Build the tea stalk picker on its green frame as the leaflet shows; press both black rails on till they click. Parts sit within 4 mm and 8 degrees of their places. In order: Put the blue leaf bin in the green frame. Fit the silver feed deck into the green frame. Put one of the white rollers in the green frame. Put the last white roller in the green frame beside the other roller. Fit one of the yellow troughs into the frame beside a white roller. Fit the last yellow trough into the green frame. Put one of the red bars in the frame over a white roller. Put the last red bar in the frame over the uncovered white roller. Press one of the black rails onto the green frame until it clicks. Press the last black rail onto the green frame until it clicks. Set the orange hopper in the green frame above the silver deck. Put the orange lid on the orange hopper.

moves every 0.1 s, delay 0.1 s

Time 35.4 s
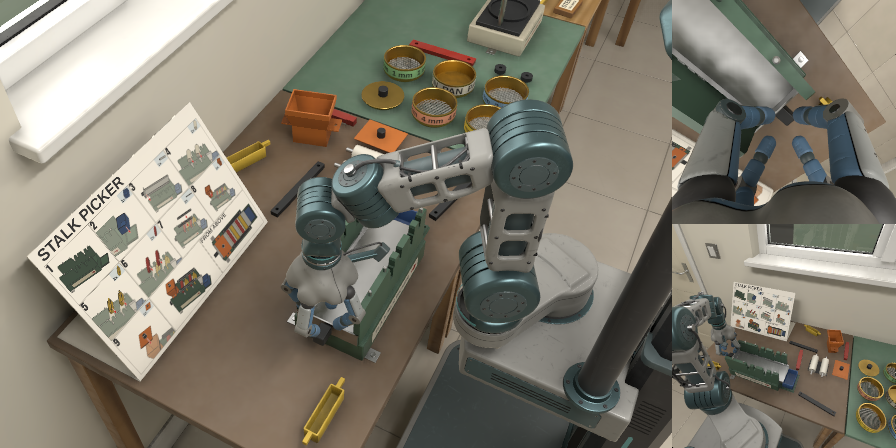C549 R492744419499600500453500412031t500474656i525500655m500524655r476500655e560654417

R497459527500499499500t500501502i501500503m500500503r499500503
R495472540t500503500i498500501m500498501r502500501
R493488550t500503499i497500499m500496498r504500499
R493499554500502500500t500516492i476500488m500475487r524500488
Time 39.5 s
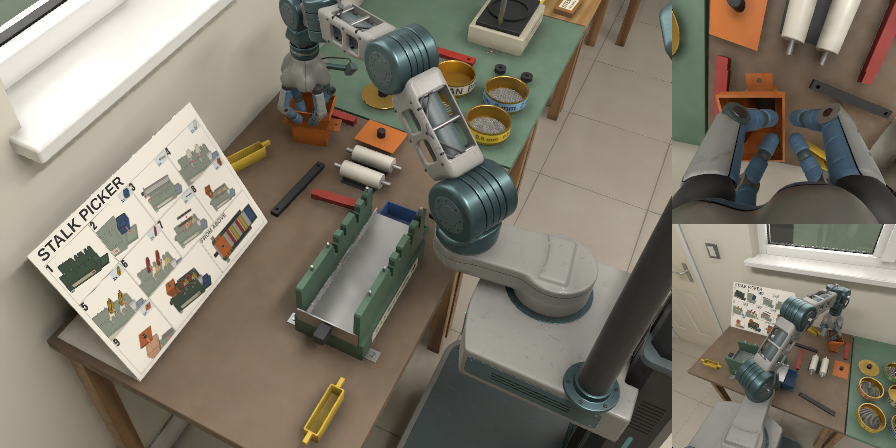C549 R481754553500600500416500446024t500478657i521500657m500521658r478500657e524678497

Rt500504500i495500500m500495500r505500500
Rt500504500i495500500m500495500r505500500
Rt500504500i495500500m500495500r505500500
Rt500504500i495500500m500495500r505500500
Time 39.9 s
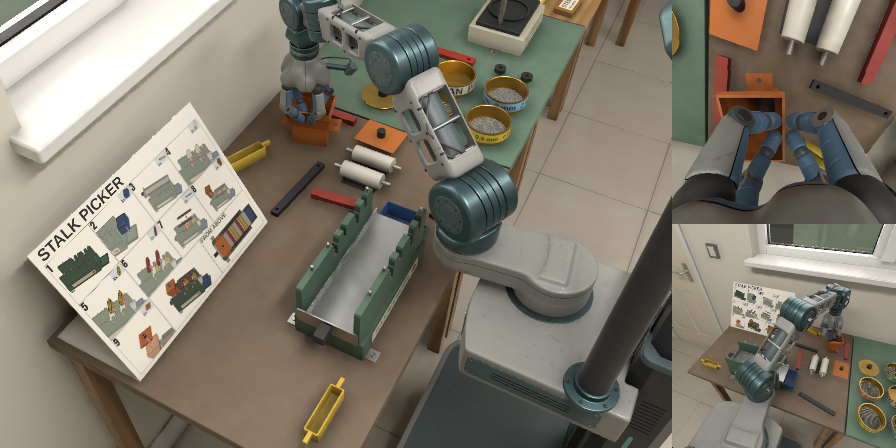C549 R481754553500600500416500446013t500483657i515500657m500515658r484500658e524677497

Rt500504500i495500500m500495500r505500500
Rt500501500i499500500m500499500r501500500
Rt500506497i490500494m500489494r511500494
Rt500512492i480500487m500479487r521500487
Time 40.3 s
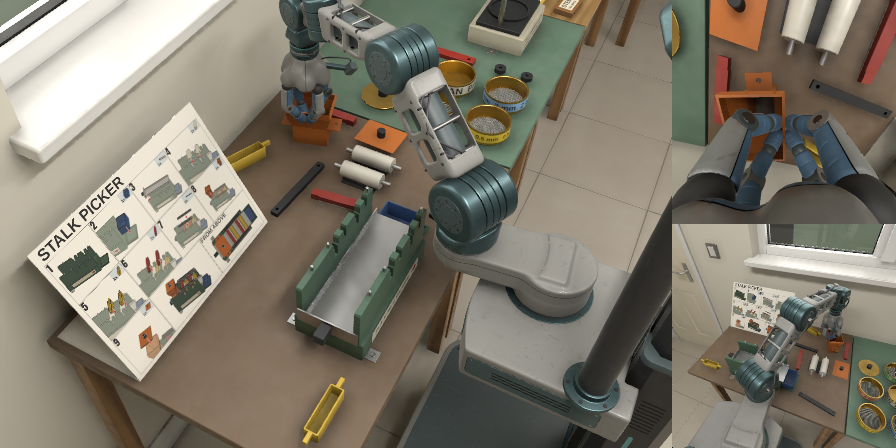C549 R482754553500600500416500446009t500486658i513500658m500513659r486500658e524677497

Rt500517489i474500482m500473481r527500481
Rt500515491i476500484m500474483r525500483
hold
Rm500476484
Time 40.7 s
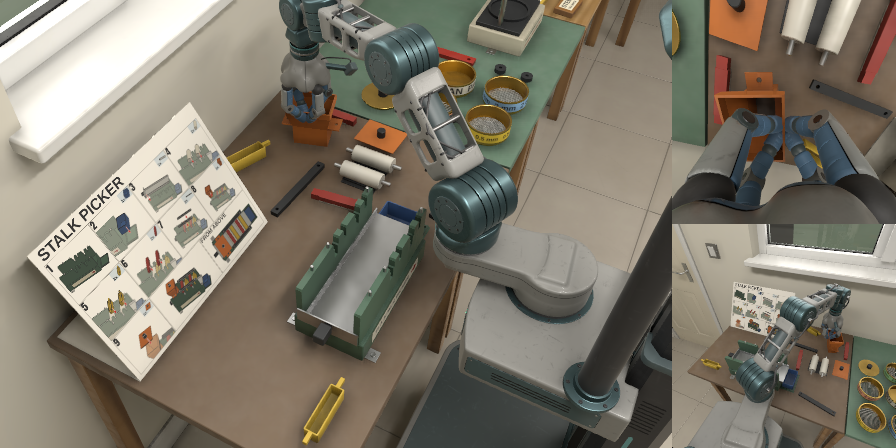C549 R481754553500600500416500446004t500488656i511500656m500511657r488500657e524678497

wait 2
R498498507
R496496514
R496499517
R496503514
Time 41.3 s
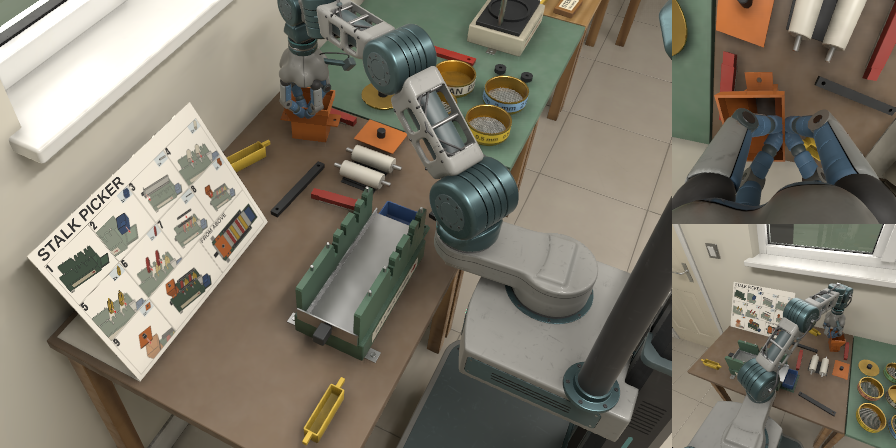C549 R480754558500600500416500446004t500488656i511500656m500511657r488500657e523681501

R497502508
hold
hold
R500500500
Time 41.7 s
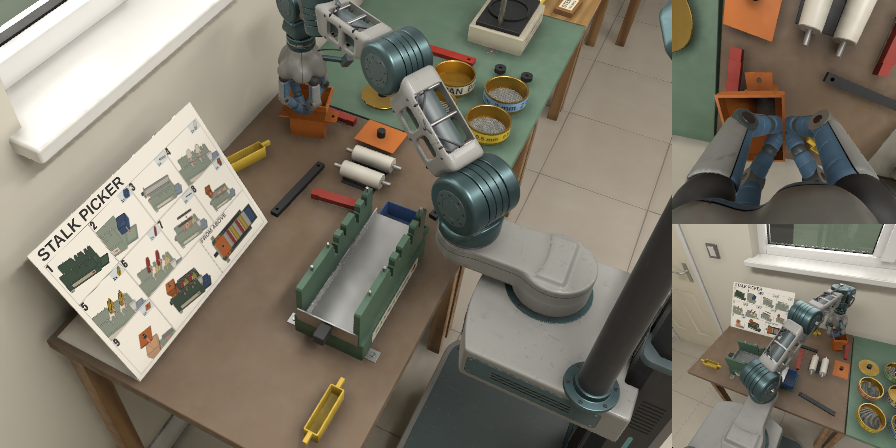C549 R480754560500600500416500446004t500488656i511500656m500511657r488500657e523683503

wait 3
R500500500
hold
hold
R500500500t500507497i488500493m500487493r513500493
Rt500499500i499500500m500501500r499500500
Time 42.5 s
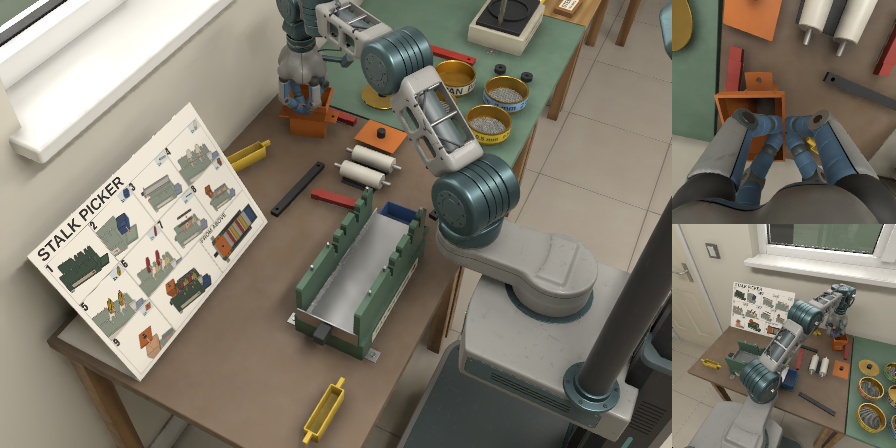C549 R480754560500600500416500446004t500488656i511500656m500511657r488500657e523683503

Rt500498500i502500500m500502500r498500500
Rt500496500i504500500m500504500r496500500
Rt500492500i509500500m500509500r492500500
Rt500490501i510500500m500511500r490500500
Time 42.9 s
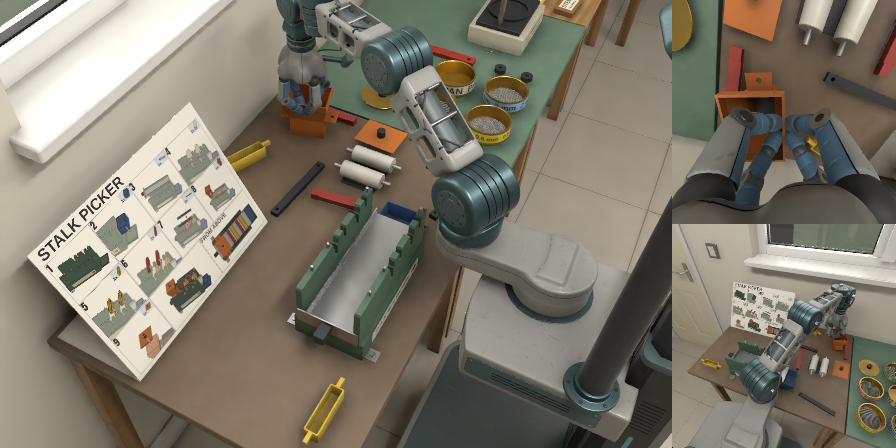C549 R480754560500600500416500446014t500483656i516500657m500516657r484500657e523683503

Rt500494501m500508500r493500500
Rt500498501i503500500m500503500r497500500
R500496500
R500489500t500501500
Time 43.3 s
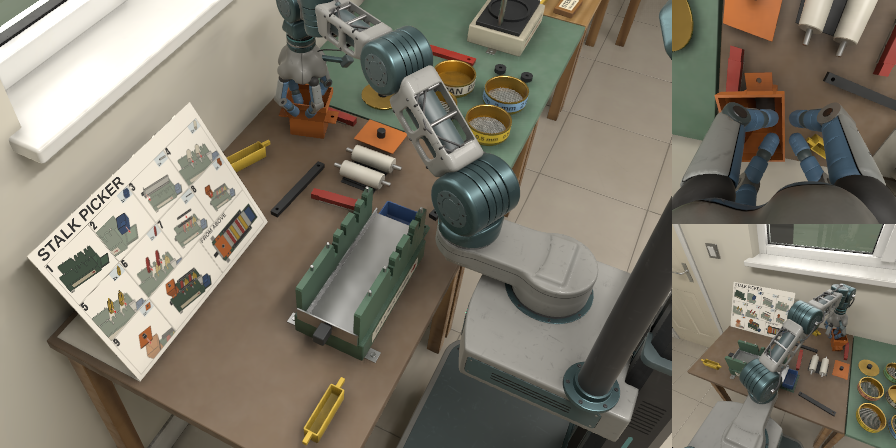C549 R480754560500600500416500446027t500477657i522500657m500523657r477500657e523683503

R500483500
R500482500
R500488500
R500494500
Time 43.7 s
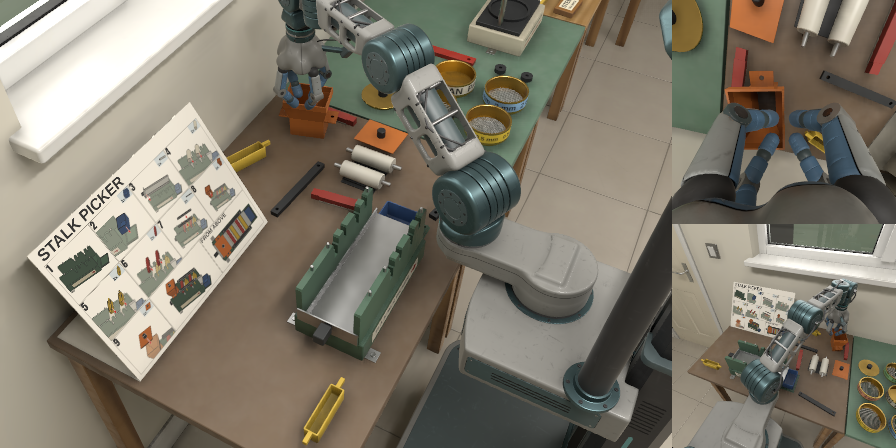C549 R480747560500600500416500446027t500477657i522500657m500523657r477500657e524682503

hold
R500500500
hold
Rt500496502i506500503m500503502r495500502
Rt500480506i527500507m500520506r474500507
Rt500454506i560500504m500545506r440500504
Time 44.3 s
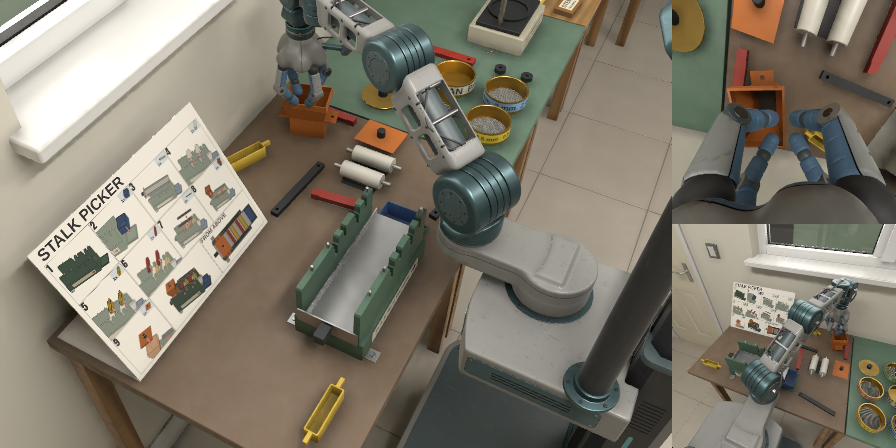C549 R480747560500600500416500446030t500475658i525500658m500525658r475500658e524682503

Rt500444500i579500490m500561500r421500490
Rt500450494i574500477m500553495r426500477
Ri542500482r458500482
hold
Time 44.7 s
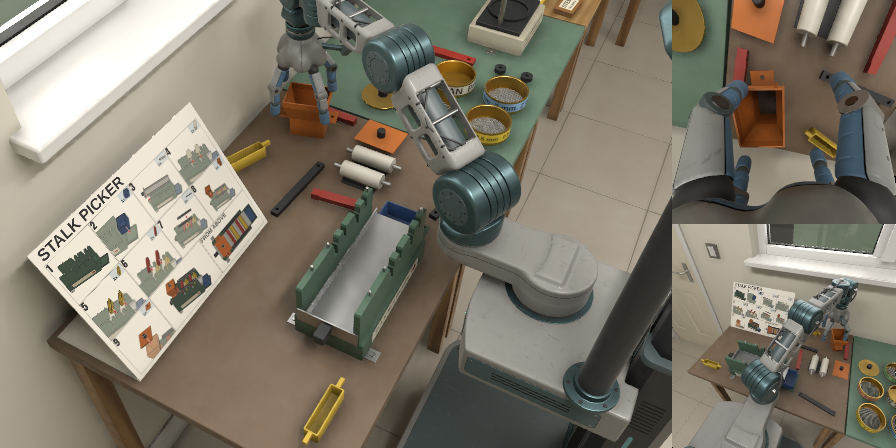C549 R480747560500600500416500446152t500414660i607500651m500585661r393500651e524682503

Ri512500490r488500490
Rm500502499r492500493
R503500496500498500500t500512500m500489499r493500494
R508499490500496500500
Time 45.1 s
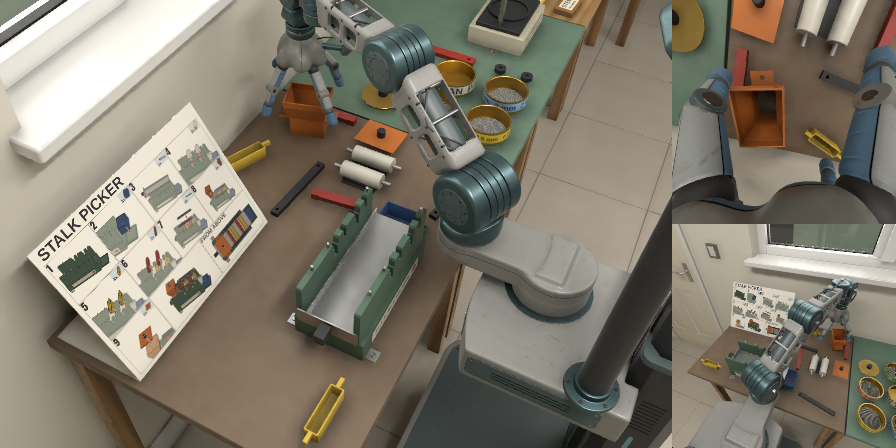C549 R480747560500600500416500446161t500407658i622500640m500593658r378500640e524681503

R511499484500494500500t500511499m500490499
R514500481500493500500t500510499m500490499
R514502481500492500500t500511500m500489500
R515502481500492500500t500512500m500488500
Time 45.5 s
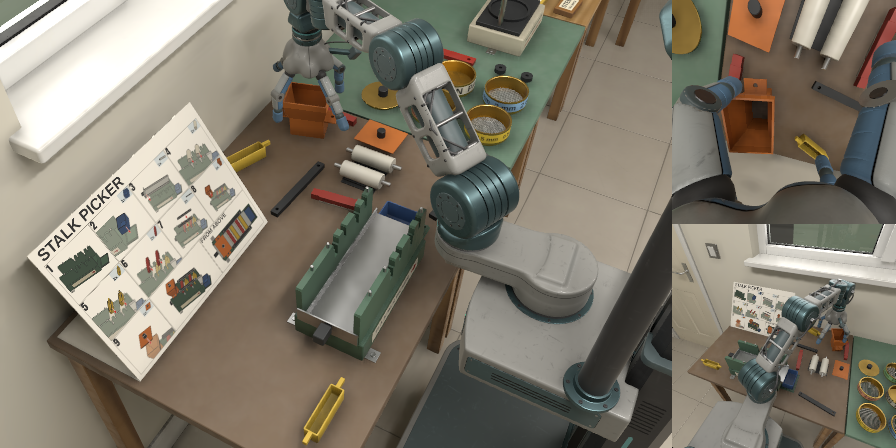C549 R484747553500600500421500438136t500424657i624500638m500578658r376500638e528673494

R515503482500493500500t500512500m500488500
R515504482500493500500t500512500m500488500
R516504482500493499500t500512500m500488500
R517505483500493499500t500512500m500488500
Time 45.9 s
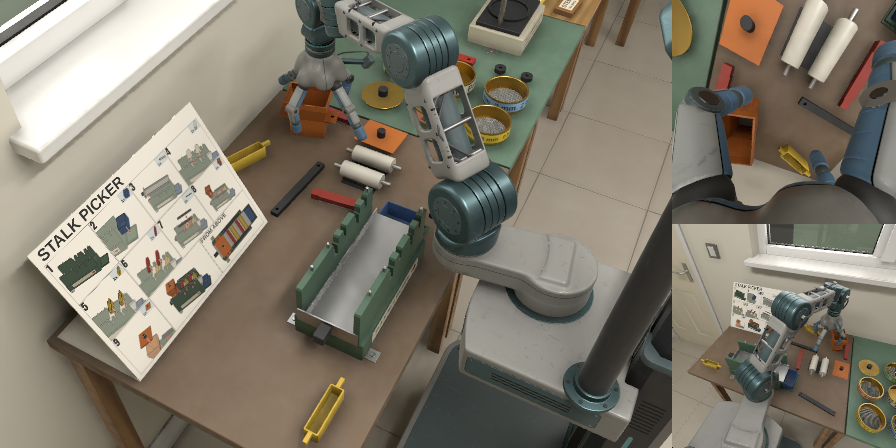C549 R491749545499600501429500430107t500439657i624500638m500564658r376500638e532667487

R516506484499492500500t500512500m500488500
R517507485499492500500t500512500m500488500e507494485
R517508486500493499500t500512500m500488500
R517508485500493499500t500512500m500488500
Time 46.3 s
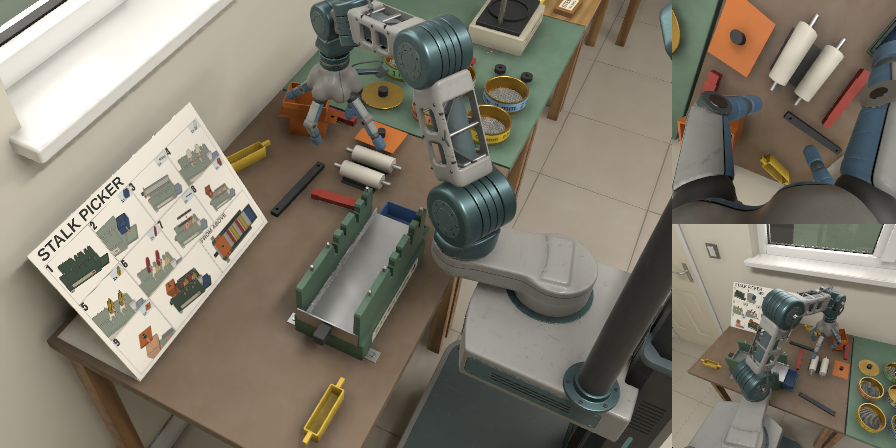C549 R498752539499600500437500422078t500454658i624500638m500550658r376500638e535663480

R517508486500493500500t500512500m500488500
R517509486500494500500t500507500m500487500
R516510484500494499500t500505500m500489500
R515510485500494499500t500504500m500494500
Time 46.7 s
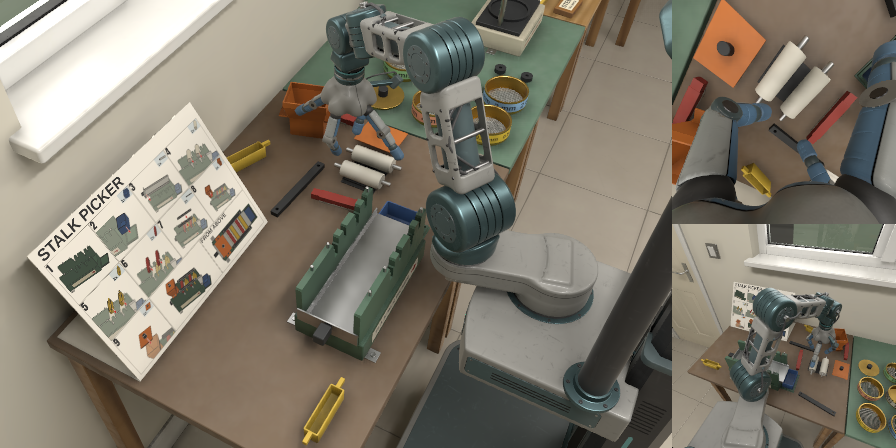C549 R505755532500600500445500416051t500466658i624500638m500536658r376500638e539660475

R514510486500494500500t500503499m500497499
R512510487500495500500t500509497i497500503m500489496r502500502
R509508491500496500500t500501500i501500500m500498500r500500499
R504504496t500498501
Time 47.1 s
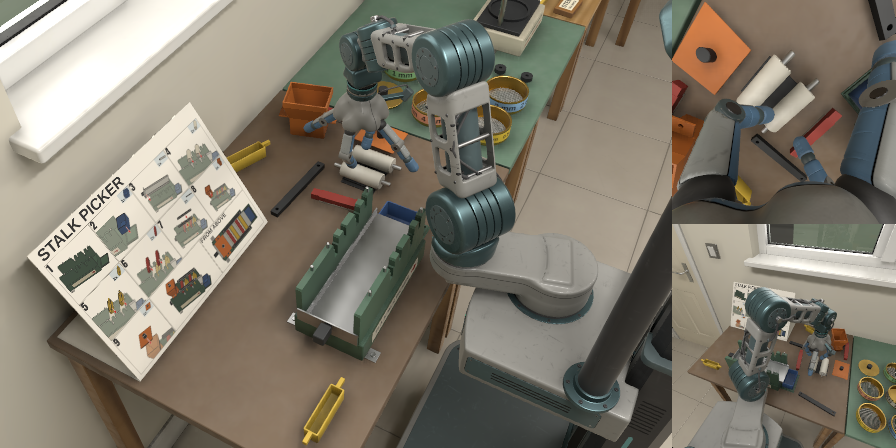C549 R511760526500600500453500412036t500473656i623500639m500528656r377500639e541659471

Ri501500499m500504502r499500499
hold
hold
R501507500
